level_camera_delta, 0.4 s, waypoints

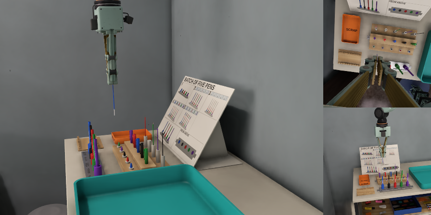R -177 131 1109, 1 100 1, 31 0 -95, 2. Camera 1223, 0 21 98, 100 1 0

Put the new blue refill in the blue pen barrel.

R418504496499500502498
